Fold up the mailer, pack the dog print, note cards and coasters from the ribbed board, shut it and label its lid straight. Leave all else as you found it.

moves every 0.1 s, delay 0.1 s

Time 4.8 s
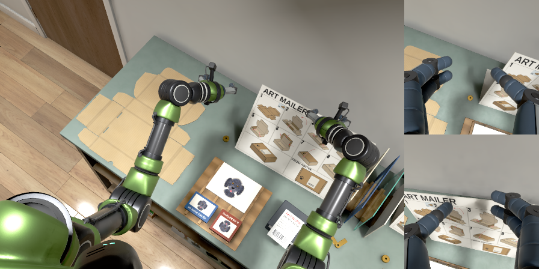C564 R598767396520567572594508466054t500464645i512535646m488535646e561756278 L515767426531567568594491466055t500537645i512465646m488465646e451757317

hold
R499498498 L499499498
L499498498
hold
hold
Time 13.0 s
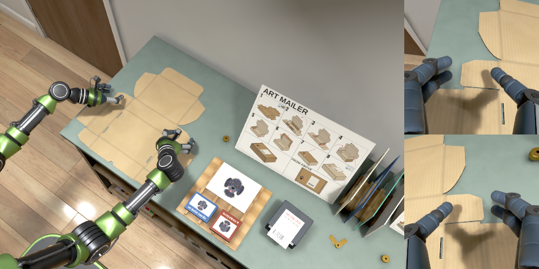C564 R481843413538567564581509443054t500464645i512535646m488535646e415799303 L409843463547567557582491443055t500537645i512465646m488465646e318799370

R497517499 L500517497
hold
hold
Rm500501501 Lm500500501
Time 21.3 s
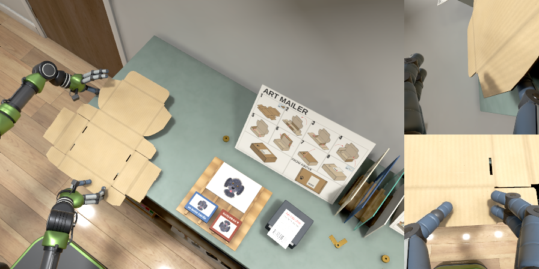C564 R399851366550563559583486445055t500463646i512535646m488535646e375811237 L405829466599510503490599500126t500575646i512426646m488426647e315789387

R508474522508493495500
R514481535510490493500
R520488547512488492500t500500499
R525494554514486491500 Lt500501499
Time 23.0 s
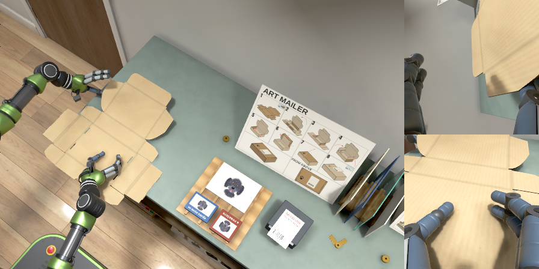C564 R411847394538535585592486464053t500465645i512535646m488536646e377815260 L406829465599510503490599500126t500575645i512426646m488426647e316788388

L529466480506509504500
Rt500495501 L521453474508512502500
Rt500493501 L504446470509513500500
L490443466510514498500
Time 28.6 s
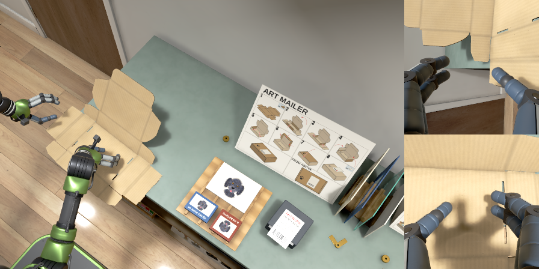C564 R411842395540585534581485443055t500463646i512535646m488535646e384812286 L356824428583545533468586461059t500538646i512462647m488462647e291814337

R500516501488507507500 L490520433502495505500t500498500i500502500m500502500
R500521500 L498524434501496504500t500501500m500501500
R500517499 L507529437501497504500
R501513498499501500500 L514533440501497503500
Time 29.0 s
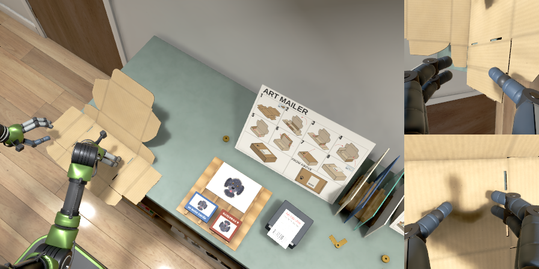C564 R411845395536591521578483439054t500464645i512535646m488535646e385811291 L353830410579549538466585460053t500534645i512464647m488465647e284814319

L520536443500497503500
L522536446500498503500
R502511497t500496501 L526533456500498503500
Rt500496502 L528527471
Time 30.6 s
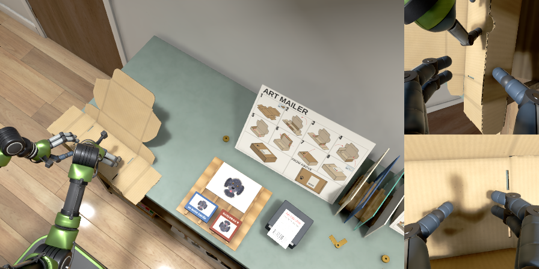C564 R411846395535591522577485438054t500464645i512535646m488535646e385811291 L379832400573554542463583459058t500539646i512464647m488464647e287815327

L491492503495494499500
Rt500492502 L474484495490489498500
L466481495486485497500t500498500
L467483498484483495500t500500501
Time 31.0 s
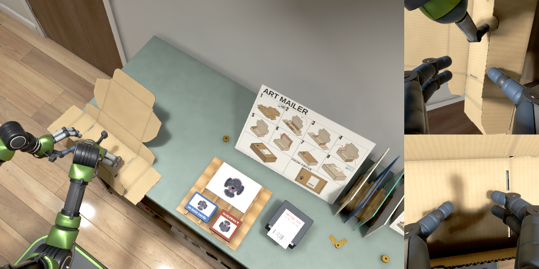C564 R412846395535591522577486438054t500464646i512535646m488535646e385811291 L377829402571556543467580451050t500532645i512464647m488464647e288815328

L472486502483482495500t500501501
Rt500491501 L476489505482482495500t500502500
L478490506482482495500t500503500
L480491506483483495500t500504500
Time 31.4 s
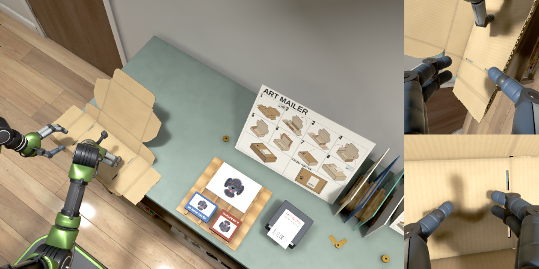C564 R412846395535591522577486438054t500464646i512535646m488535646e385811291 L369825403566560546481572433051t500533646i512464647m488464647e287815327

L486493504488488496500
L492496503
hold
Rt500490501 L499500500499499500500
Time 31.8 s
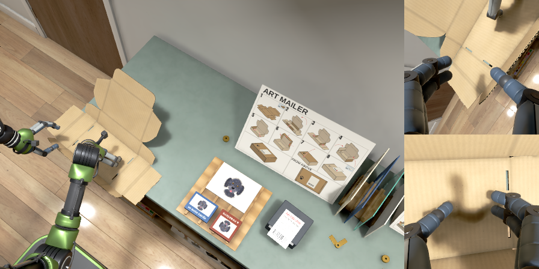C564 R412846395535591522577485438054t500464646i512535646m488535646e385811291 L363823404562563546495562421055t500536646i512464647m488464647e288815328

L500500500
hold
hold
L499501509495494500500
L499501518490488499500
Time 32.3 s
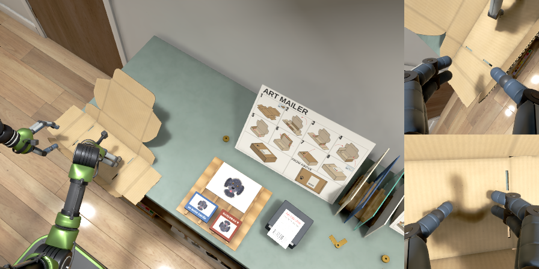C564 R412846395535591522577485438054t500464646i512535646m488535646e385811291 L363823404562564546496561421055t500536646i512464647m488464647e288815328

L499502526486484498500
Rt500490500 L499502529484483498500
L498502529483482498500
L498502529483482498500
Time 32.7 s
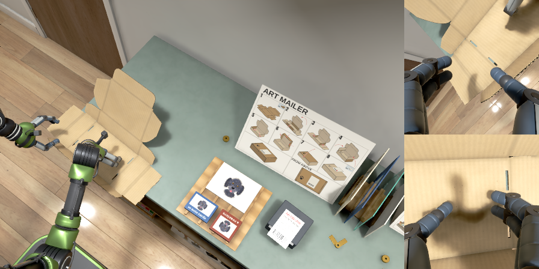C564 R412846395535591522577485438054t500464646i512535646m488535646e385811291 L363823411556569546509550414055t500536646i512464647m488464647e291815334

Rt500490501 L498502529483482498500
L498501529484482498500
Rt500490502 L498501529484482498500
L498502529484482498500
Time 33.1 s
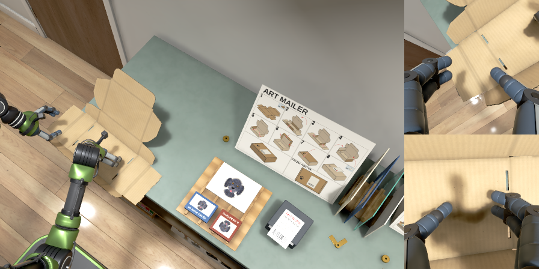C564 R412846395535591522577485438055t500463645i512535646m488535646e385811291 L362824420548576543528533410055t500536646i512464647m488464647e295813343

L498502529483482498500
L498502529483481499500
L499502529483482499500
L499502530484482498500
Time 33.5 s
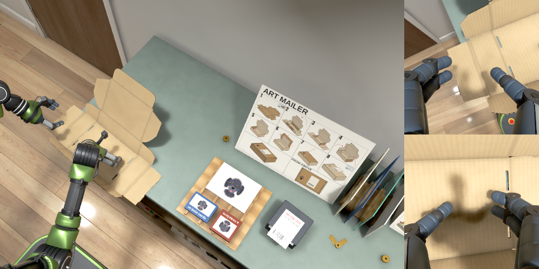C564 R412846395535591522577485438054t500464645i512535646m488535646e385811291 L361825430542583537547515413055t500536646i512464647m488464647e298811352

L500503532484482498500
Rt500489502 L501504534484482498500
L505506539484482499500
L509510545484483500500
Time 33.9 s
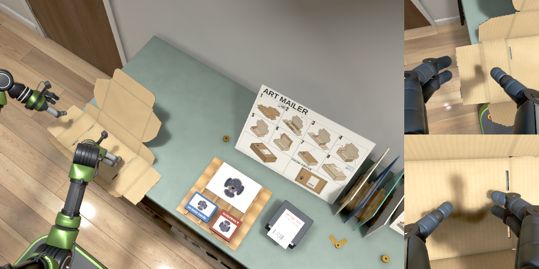C564 R412846395535591522577485438054t500464645i512535646m488535646e385811291 L361827441536589527566496425055t500536646i512464647m488464647e301806365

L517515551486487501500
L524520556489491502500
L530524556492496503500
L534526551495498503500
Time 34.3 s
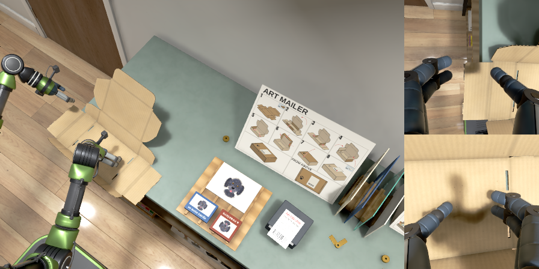C564 R412846395535591522577485438054t500464646i512535646m488535646e385811291 L365831456532593518575487436055t500536646i512464647m488464647e306799377

L534529530497500503500
L533531507
L529526485
L524517470
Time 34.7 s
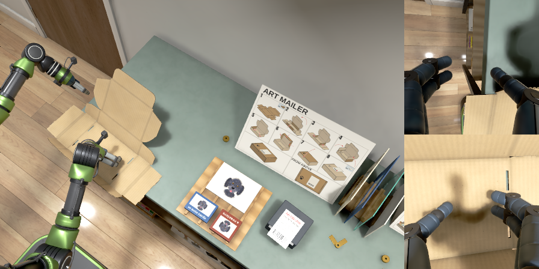C564 R412846395535591522577485438054t500464646i512535646m488535646e385811291 L376840468529595513577485438055t500536646i512464647m488464647e314786391

L509508463
L494502460
Rt500488501 L484496461
L481491460
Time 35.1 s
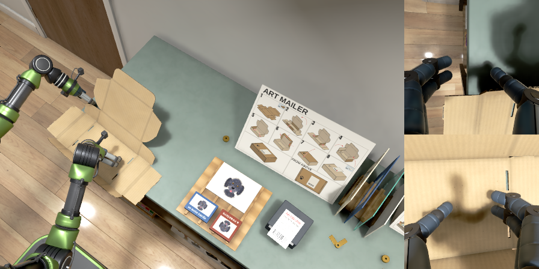C564 R412846395535591522577485438054t500464646i512535646m488535646e385811291 L380844458529595514577486437055t500536646i512464647m488464647e314793383

L488487458
L498484458
L511486459
L521490462t500501500
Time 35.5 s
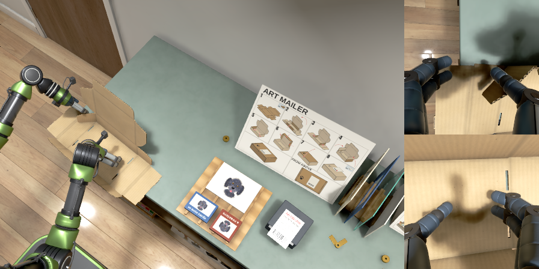C564 R412846395535591522577485438055t500464646i512535646m488535646e385811291 L376840445529595515577486437055t500536646i512464647m488464647e309802371

L530497468
L535502475
L528504483
L517503491t500502500
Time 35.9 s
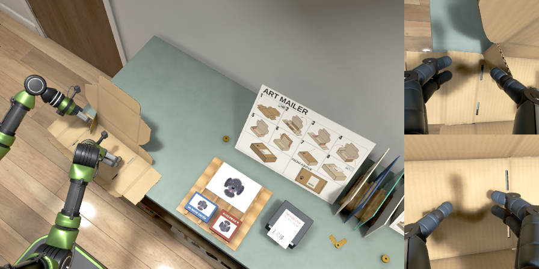C564 R412846395535591522577485438055t500463646i512535646m488535646e385811291 L386839433529595514577486437055t500536645i512464647m488464647e311804364

hold
hold
hold
hold
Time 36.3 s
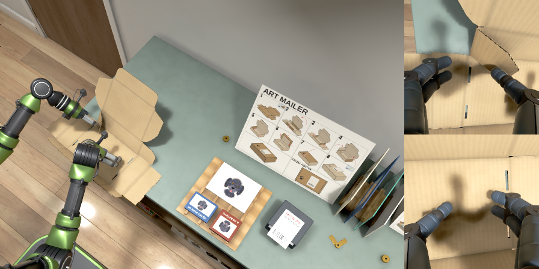C564 R412846395535591522577485438055t500463646i512535646m488535646e385811291 L388839431529595514577486437055t500537645i512464647m488464647e312804364

hold
L500501501
L501501501
L501501501
L501501501
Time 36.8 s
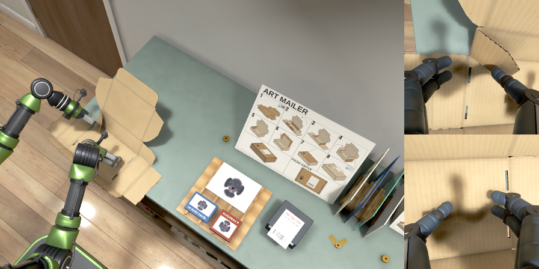C564 R412846395535591522577485438055t500463646i512535646m488535646e385811291 L389839432529595514577486437056t500537645i512464647m488464647e312804364

hold
hold
hold
L479492500502500499500
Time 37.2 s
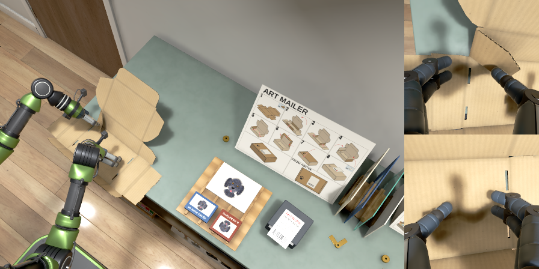C564 R412846395535591522577485438055t500463646i512535646m488535646e385811291 L389839432529595514576486437056t500537645i512464647m488464647e312804365

L458484500503499497500t500499500
L441478500504499496500
L435477498505499496500
L435480489506498498500
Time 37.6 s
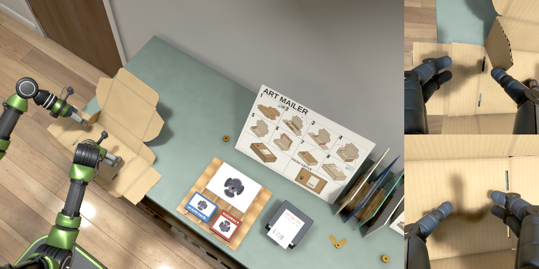C564 R412846395535591522577485438055t500463646i512535646m488535646e385811291 L376834432532593518577486437055t500537645i512464647m488464647e307807361

L437485478506497499500
L442490466506496500500
L445494458506495501500
L448497453507494502500
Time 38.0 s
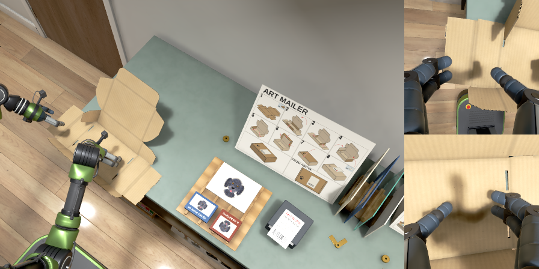C564 R412846395535591522577485438055t500463645i512535646m488535646e385811291 L356829425533591525578489439055t500537645i512464647m488464647e296812349

L450501452507494503500
L459512457506495503500
L471525465504496502500
L488537479
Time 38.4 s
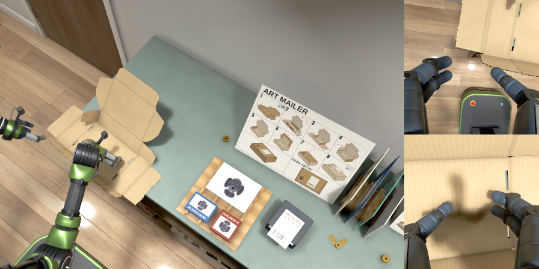C564 R412846395535591522577485438055t500463645i512535646m488535646e385811291 L340832409529589535583495444055t500537645i512464647m488464647e287815323

L503542493501498501500
L516533510
L524519522
L530503528
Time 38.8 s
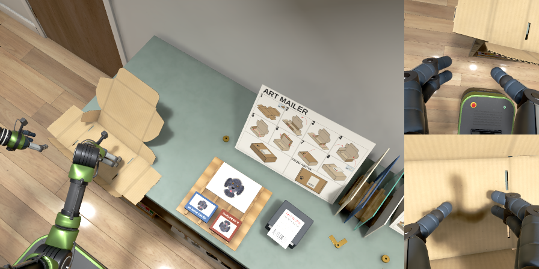C564 R412846395535591522577485438055t500463645i512535646m488535646e385811291 L342843410527589536584497445055t500537645i512464647m488464647e285815321

L534493527
L538487519
L540485509
L541487496t500501500
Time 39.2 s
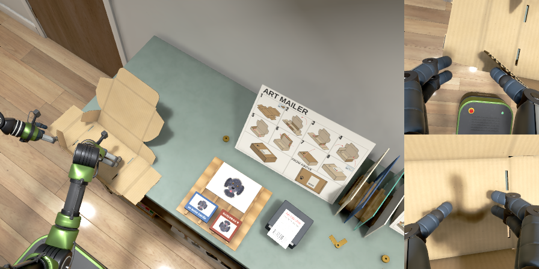C564 R412846395535591522577485438055t500463645i512535646m488535646e385811291 L352841416527589536584497445054t500535645i512464647m488464647e289815329

L541490485t500502500
L537497475
L529501472501501499500
L509497485505504500500t500502500
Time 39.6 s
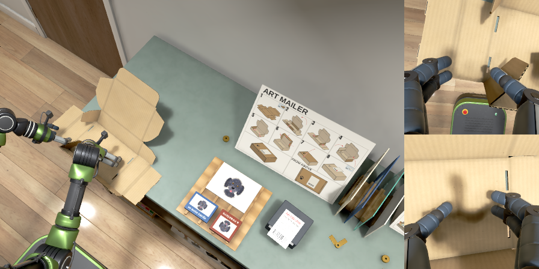C564 R412846395535591522577485438055t500463645i512535646m488535646e385811291 L365838412527589536584497445055t500536645i512464647m488464647e291815333

L489488504509507500500
L474481520512509500500
L468479528513510500500
L466478530514511501500
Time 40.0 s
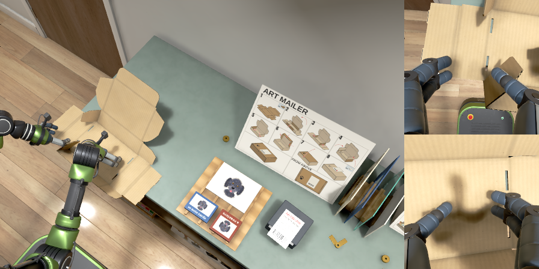C564 R412846395535591522577485438055t500463645i512535646m488535646e385811291 L362834413530586542579502439056t500537645i512464647m488464647e290815331

Rt500489502 L468479529513510501500t500499500
L476484521510507501500
hold
hold
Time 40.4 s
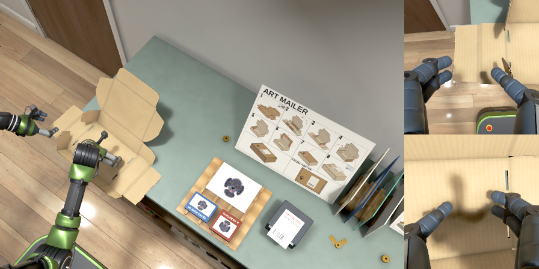C564 R412846395535591522577485438055t500463646i512535646m488535646e385811291 L353828421534579550573511432055t500537645i512464647m488464647e290815332

Rt500489501
hold
hold
L494506500506504503500
L487513500511508506500
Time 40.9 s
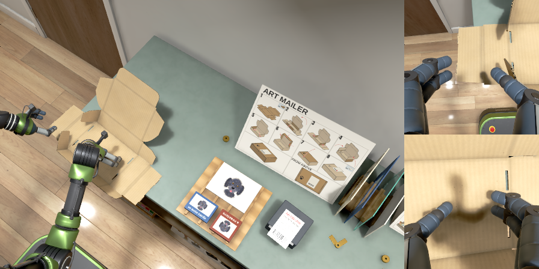C564 R412846395535591522577485438055t500464646i512535646m488535646e385811291 L352827422534579551572513432055t500537645i512464647m488464647e290815333

L482518500516512509500
L480520500518513510500
L480520500518513510500
L479521500518513510500
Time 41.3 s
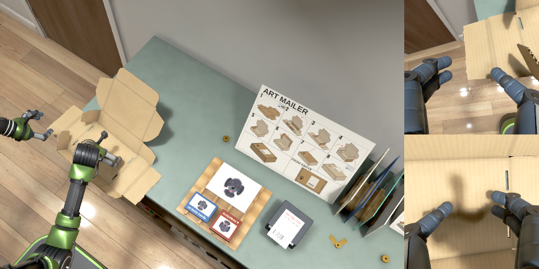C564 R412846395535591522577485438055t500464646i512535646m488535646e385811291 L347833422534572560561531427055t500537645i512464647m488464647e288815327

L479521500518513510500
L480522501518513509500
Rt500489500 L483528502517511508500
L487535504515509506500
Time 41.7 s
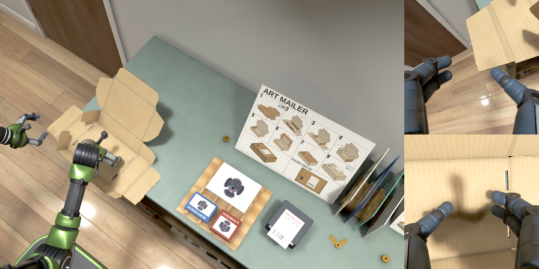C564 R412846395535591522577485438055t500463646i512535646m488535646e385811291 L340839423537563569546552428055t500537645i512464647m488464647e285814319

L497535511513505501500
Rt500489501 L506527517511502495500
L510505519508500493500
L511482517506500493500
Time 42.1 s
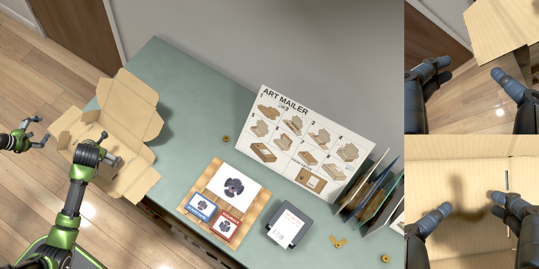C564 R412846395535591522577485438055t500463645i512535646m488535646e385811291 L339849427541553575542562434055t500537645i512464647m488464647e284814314

L513462511504500495500
L516451504
L521448496
L525449489
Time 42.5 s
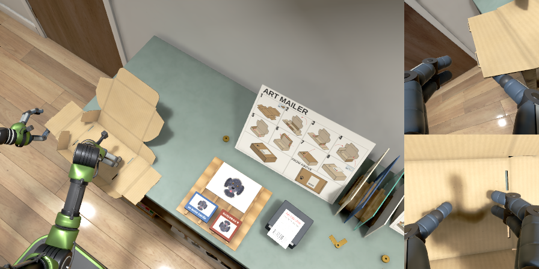C564 R412846395535591522577485438055t500463645i512535646m488535646e385811291 L344838430543547577545562436056t500537645i512464647m488464647e285814317

Rt500490502 L530454482
L534459477
L539467471
L541475467
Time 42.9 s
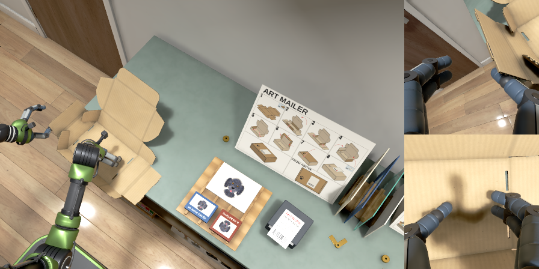C564 R412846395535591522577485438055t500463645i512535646m488535646e385811291 L355822423543547577545563437055t500537645i512464647m488464647e284815321

L544485464
L545494463
L545503463t500500501
L540507466
